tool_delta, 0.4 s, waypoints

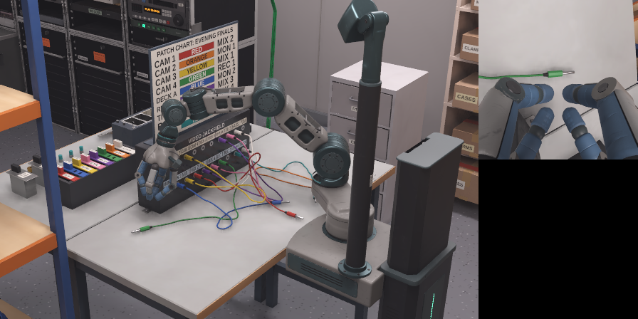R -263 1041 1954, -27 95 -16, -94 -22 26, 23, tips 0 -21 158, 21 0 158, 0 21 157, -21 0 157. Base. Camera 2016, 0 43 90, 100 0 0

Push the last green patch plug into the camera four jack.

R500503587473524503501i500500500r500500500 B500500500
